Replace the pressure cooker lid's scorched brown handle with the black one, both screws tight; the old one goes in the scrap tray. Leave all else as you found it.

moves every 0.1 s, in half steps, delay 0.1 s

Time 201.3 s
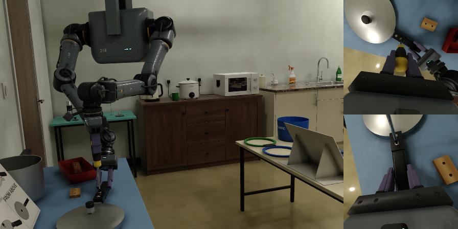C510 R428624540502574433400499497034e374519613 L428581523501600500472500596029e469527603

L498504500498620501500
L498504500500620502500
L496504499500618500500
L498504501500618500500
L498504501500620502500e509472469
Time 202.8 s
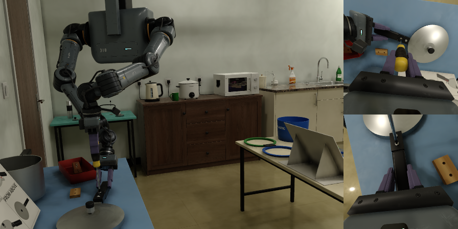C510 R428624540502574433400499497034e374519613 L427581523500600501506501400029e473506582

L502504500498618500500
L502504500498616500500
L502504500498618500500
L502502499498600500500
L500488498498518500500
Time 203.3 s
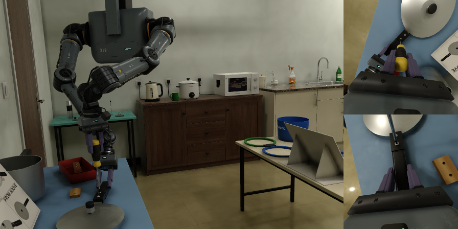C510 R428624540502574433400499497034e374519613 L427581523500600501413501451029e473500579

L498474500498430500500
L496482501500390500500
L496500501500382500500
L496506501500382500500
L498504500500382500500
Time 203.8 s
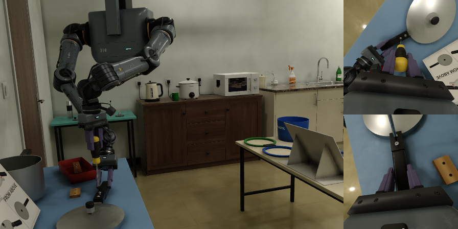C510 R428624540502574433400499497034e374519613 L427579523500600500448500414029e474502580

L500504498500382500500e497522514
L500502498500384500500
L500502498500384500500
L501500496500382500500
L500502498500382500500
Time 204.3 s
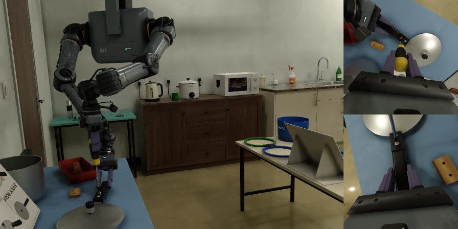C510 R428624540502574433400499497034e374519613 L427579522500600500555500416029e473507583

L502500499500382500500
L502500500500382500500
L502502500498384500500
L502502500498384500500
L502500500500384500500
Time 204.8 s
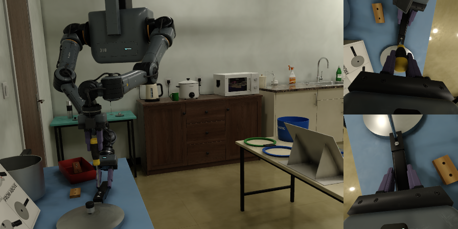C510 R428624540502574433400499497034e374519613 L427579522500600500599500513029e471516590

L504500501500382500500
L501500502498384500500
L501500502498384500500
L501500502498384500500
L501500502500384500500
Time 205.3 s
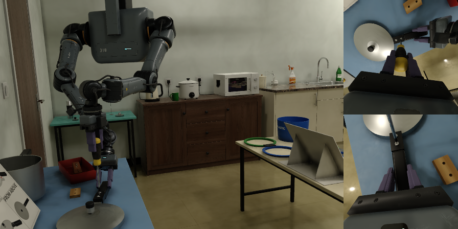C510 R428624540502574433400499497034e374519613 L428579522500600500531500595029e469525600

L500500502500392500500
L500500500500432500500
L500506502
L500510500
L500514500
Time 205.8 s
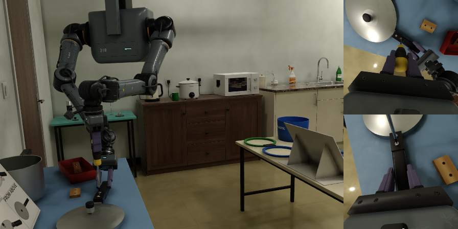C510 R428624540502574433400499497034e374519613 L428580523500600500458500591029e469528603

hold
L500504502500500500500
hold
hold
L500504500500550500500
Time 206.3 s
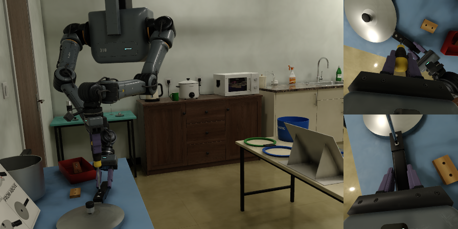C510 R428624540502574433400499497034e374519613 L428581523500600500458500591029e469527603

L499504498500600500500
L499504498500616502500
L498504500500620502500
L498504500500620502500e506480475
L498504501500620502500
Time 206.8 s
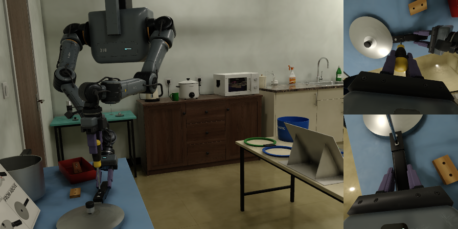C510 R428624540502574433400499497034e374519613 L428581522500600500537500593029e470525600

L498504501500620502500
L498504501500620502500e511470464
L497504503500620502500
L497504503498620501500
L497504503500620502500
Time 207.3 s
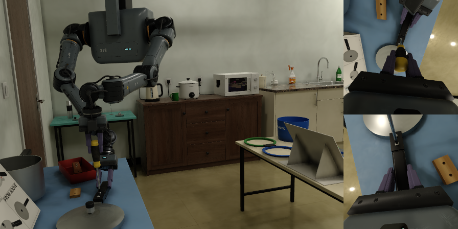C510 R428624540502574433400499497034e374519613 L427581522500600501600500507029e471517591

L500504502500620500500
L500504502500618502500
L501504502500618502500
L501504502500618500500
L501504502500618500500
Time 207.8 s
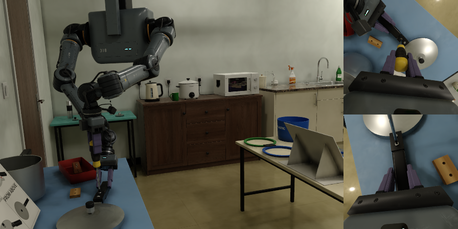C510 R428624540502574433400499497034e374519613 L427581523500600501549501413029e473508583

L501504502500618500500
L501504502498618500500
L502504500498618500500
L500504498498618500500
L500504498498618500500
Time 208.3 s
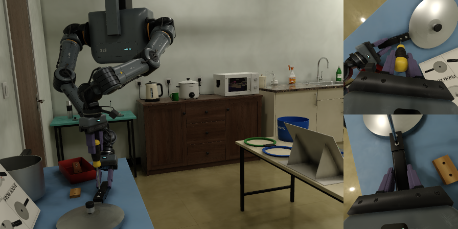C510 R428624540502574433400499497034e374519613 L427581523500600501443501418029e474502580

L500502500498602500500
L500488500498520500500
L498474500498430500500
L498482500500390500500
L498498501500384500500
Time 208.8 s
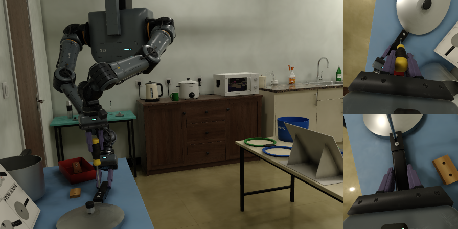C510 R428624540502574433400499497034e374519613 L427579523500600500416500445029e474500579

L497506503500384500500
L496506501500382500500
L499504498500382500500
L500502498500382500500e499522514
L500500498500382500500
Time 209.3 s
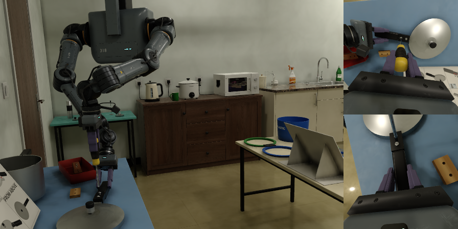C510 R428624540502574433400500497034e374519613 L427579523500600500524500403029e473505581

L500502500500382500500
L500502498498382500500
L502502499500382500500
L502500499500384500500
L500500498500384500500
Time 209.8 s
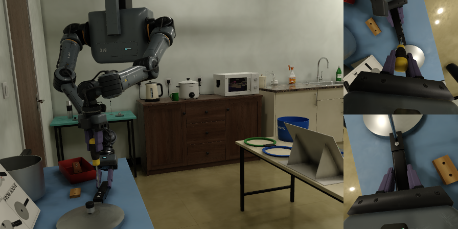C510 R428624540502574433400500497034e374519613 L427580522500600500595500469029e473510585

L502500500498382500500
L504500501498382500500
L501500502500384500500
L502500500500384500500
L500500502498384500500
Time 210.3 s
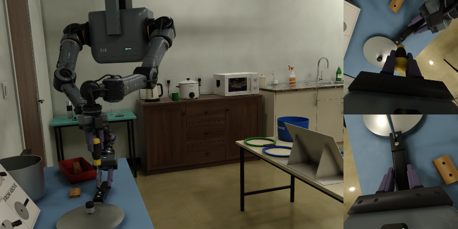C510 R428624540502574433400499497034e374519613 L428580522500600500569500572029e470520595

L501502502498384500500
L500500502498384500500
L500500502498392500500
L500502502500432500500
L502504500
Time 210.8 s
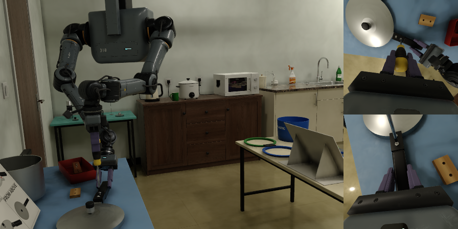C510 R428624540502574433400500497034e374519613 L428580523500600500467500595029e469527602

L500510500
L500514500
L500510500
L500504500500500500500
hold
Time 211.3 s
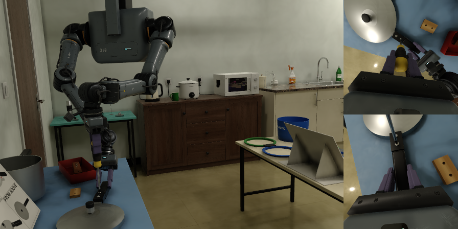C510 R428624540502574433400499497034e374519613 L428581523500600500458500591029e469527602

hold
L500504500500550500500
L498504500500600500500
L499504498500618502500
L498504500500618502500
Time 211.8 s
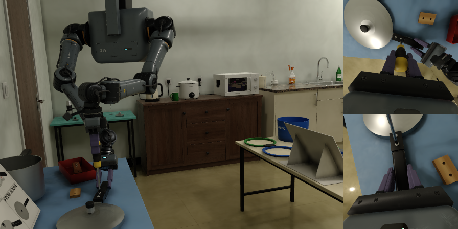C510 R428624540502574433400499497034e374519613 L428581523500600500493500600029e469526601

L498504500498620501500
L498504501500620502500
L498504501500620502500
L498504501500620502500
L498504501500620502500e513466464
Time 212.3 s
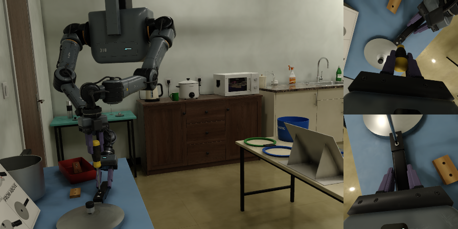C510 R428624540502574433400500497034e374519613 L427581522500600500587500550029e471521595

L497504503500620502500
L499504504500620502500
L500504502500620502500
L501504502500618502500
L501504502500618500500
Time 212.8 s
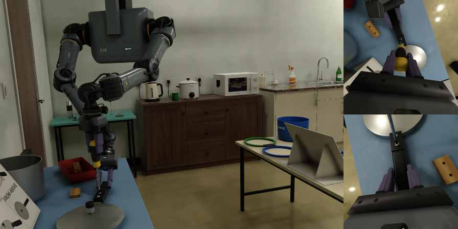C510 R428624540502574433400500497034e374519613 L427582523500600500582500443029e473511586

L500504502500620500500
L502504500500618500500
L502504500500618500500
L502504500498618500500
L500504500498618500500
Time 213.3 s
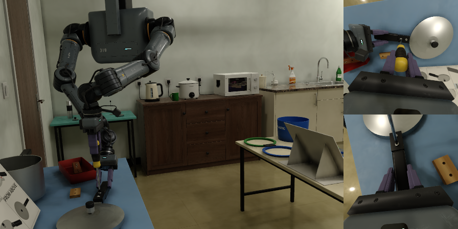C510 R428624540502574433400500497034e374519613 L427582523500600501473501404029e473502580

L500504498498618500500
L500504498498618500500
L500502498498602500500
L500488500498518500500
L500474500498430500500
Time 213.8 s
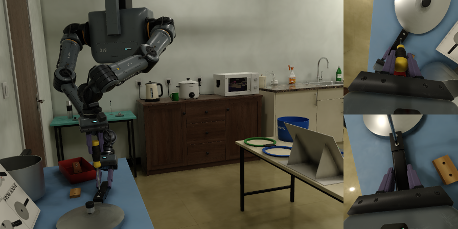C510 R428624540502574433400500497034e374519613 L427582523500600501406501467029e473498578

L498482500500390500500
L496498501500384500500
L497506503500382500500
L500506502500382500500
L500504498500382500500e499522512
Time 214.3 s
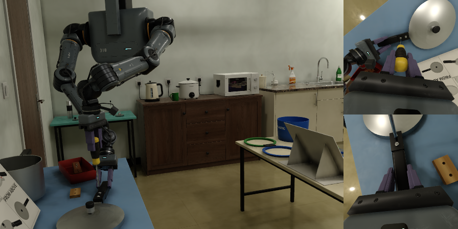C510 R428624540502574433400500497034e374519613 L427579523500600500469500405029e473501580

L499502498500382500500
L500502500500382500500
L500502500500384500500
L500500498500384500500
L500500498500382500500
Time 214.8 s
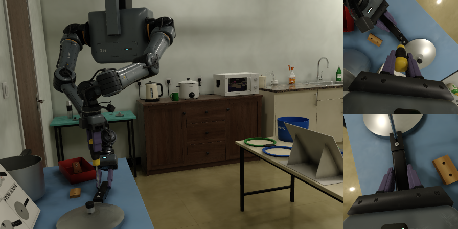C510 R428624540502574433400500497034e374519613 L427580522500600500572500431029e473507583

L502500500500382500500
L502502500498384500500
L502502500498384500500
L502500500500382500500
L500500500500382500500
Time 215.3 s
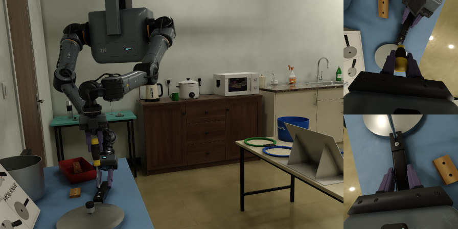C510 R428624540502574433400500497034e374519613 L427580522500600500594500535029e471517591

L502500500500384500500
L500500502498384500500
L501500502498384500500
L500500502498384500500
L500500502500392500500
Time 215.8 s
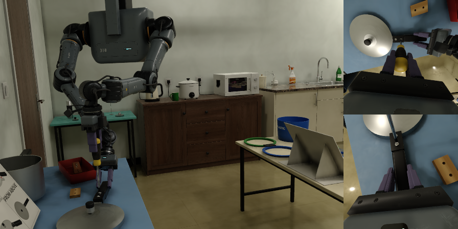C510 R428624540502574433400500497034e374519613 L428580523500600500509500600029e469525600

L500502502500434500500
L500504500499478498500
L500510500
L500514500
hold
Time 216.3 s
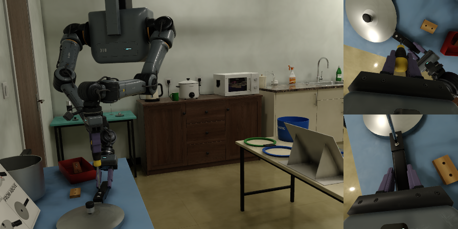C510 R428624540502574433400500497034e374519613 L427581523501600499458501591029e469527602

hold
hold
L500504500500550502500
L500504498500600502500
L498504500500618500500
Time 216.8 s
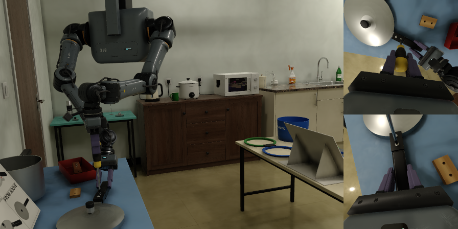C510 R428624540502574433400499497034e374519613 L428582523500600500482500598029e469527602

L498504500500620500500
L498504500500620502500
L498504501500618502500
L498504501498620501500
L498504501500620502500
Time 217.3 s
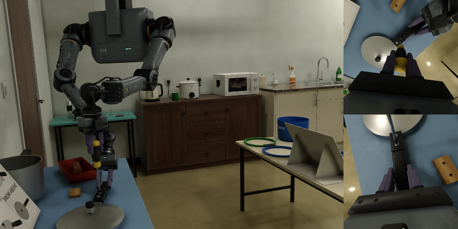C510 R428624540502574433400500497034e374519613 L427582522500600500580499560029e470522596

L500504502500620502500e513466464
L499504504498620501500
L499504504500620502500
L500504502500620500500
L501504502500620500500
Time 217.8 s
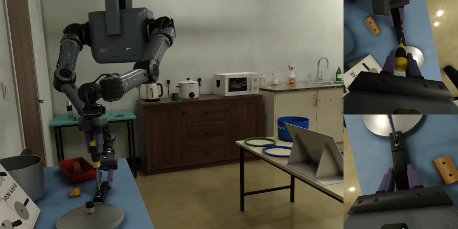C510 R428624540502574433400500497034e374519613 L427582523500600500588500452029e473513587

L501504502500618502500
L502504500500618500500
L502504500500618500500
L502504500498618500500
L502504500498618500500
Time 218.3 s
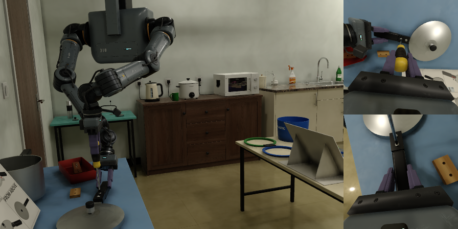C510 R428624540502574433400500497034e374519613 L427582523500600501495501400029e474505581

L500504500498618500500
L500504498498618500500
L500504498498618500500
L500502498498600500500
L500488500498518500500
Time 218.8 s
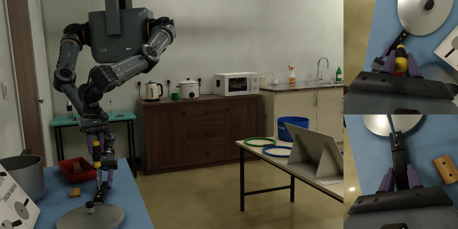C510 R428624540502574433400500497034e374519613 L428582523500600501409500460029e473499579

L500474500498430500500
L498482500498390500500
L496498501500384500500
L497506503500382500500
L498506501500382500500
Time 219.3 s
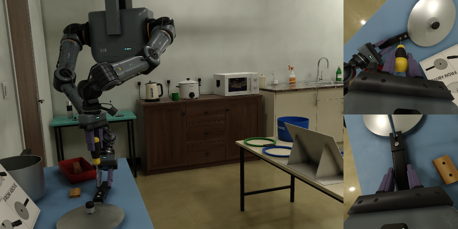C510 R428624540502574433400500497034e374519613 L427579523500600500458500409029e474501579

L498504500500382500500e497520512
L500502500500382500500
L500502498500382500500
L500502498500384500500
L500500500500384500500
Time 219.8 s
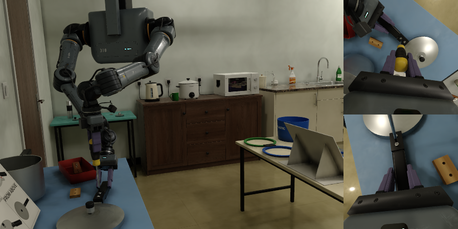C510 R428624540502574433400500497034e374519613 L427580522500600500564500423029e473506582

L500500500500382500500e496536526
L500500500500382500500
L502502500500382500500
L502502499498384500500
L502500500498384500500
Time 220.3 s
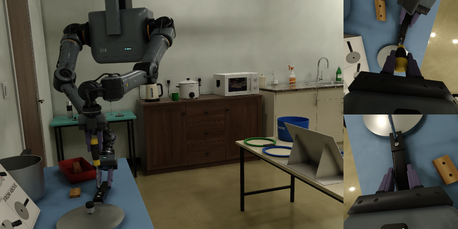C510 R428624540502574433400500497034e374519613 L427580522500600500597500525029e472515589

L500500502498384500500
L500500502500382500500e495528530
L500500500500382500500
L502500499498384500500
L501500502498384500500
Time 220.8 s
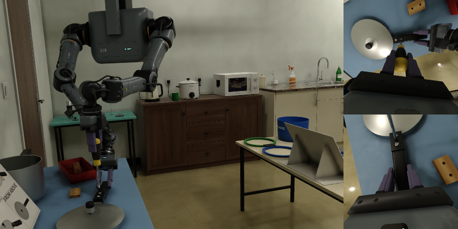C510 R428624540502574433400500497034e374519613 L427580522500600500519500598029e469523598

L499502504498392500500
L500502502500434500500
L500504500500478500500
L500508498
L500514500
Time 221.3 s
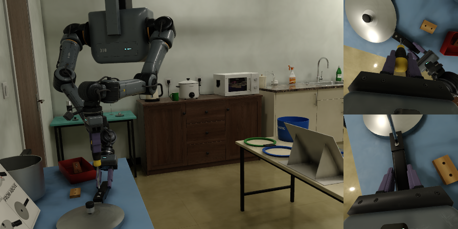C510 R428624540502574433400500497034e374519613 L427581523500600500457500590029e469527602

hold
L500506500
hold
hold
L498504500498550500500
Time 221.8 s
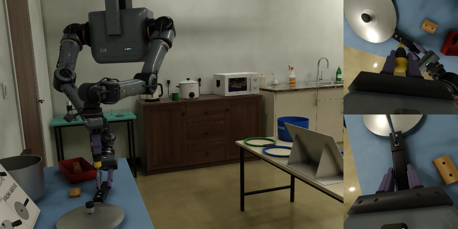C510 R428624540502574433400500497034e374519613 L428582523500600500458500591029e469527602

L498504500500600500500
L500504500500618502500
L500504500500620502500
L498504501500620502500
L498504501500620502500
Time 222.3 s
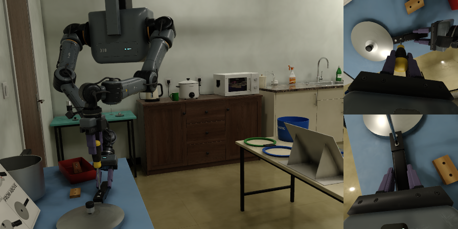C510 R428624540502574433400500497034e374519613 L427582522500600500547499588029e470524598

L498504501500620502500
L498504501500620502500
L497504503498620501500
L499504504500620502500
L500504502500618502500
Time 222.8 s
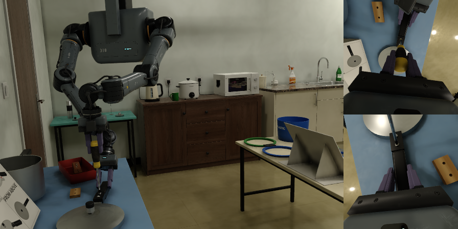C510 R428624540502574433400500497034e374519613 L427582523500600500600500496029e472517591

L501504502500618502500
L501504502500618502500
L501504502500618500500
L501504502500618500500
L502504500500618500500
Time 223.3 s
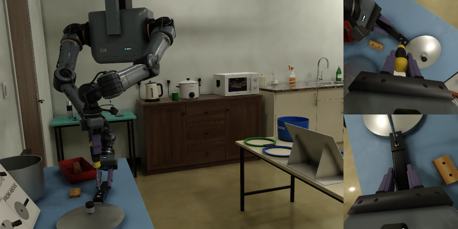C510 R428624540502574433400500497034e374519613 L427582523499600501528501404029e474507582

L500504500500618500500
L500504500498618500500
L500504500498618500500
L500504498498616500500
L500504498498618500500
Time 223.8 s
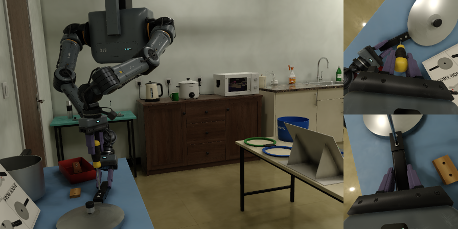C510 R428624540502574433400500497034e374519613 L427582523500600501434501425029e473501580

L500502498498602500500
L500488498498518500500
L500474500498428500500
L498482501498390500500
L497498503500384500500
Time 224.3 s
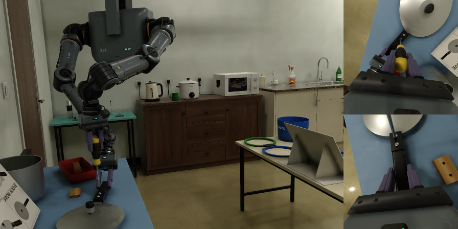C510 R428624540502574433400500497034e374519613 L427579523500600500423500436029e474499578

L497506503500382500500
L498504500500382500500
L499502498500382500500
L500504500500382500500
L500502500500384500500e498528516
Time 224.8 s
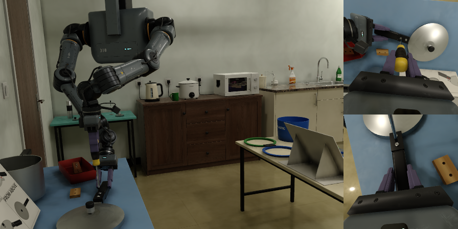C510 R428624540502574433400500497034e374519613 L427580523500600500524500403029e473503581

L500502500500382500500
L500502500500382500500
L500500498500384500500
L500500498500384500500
L500500500498382500500
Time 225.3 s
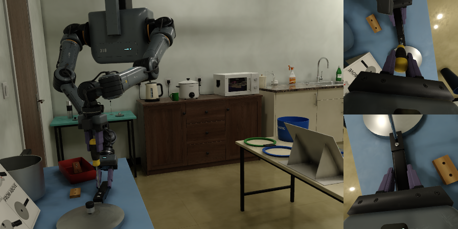C510 R428624540502574433400500497034e374519613 L427580522500600500598500479029e473510585

L502502500498382500500
L502502500500384500500
L502500500500384500500
L502500500498384500500
L500500502498384500500
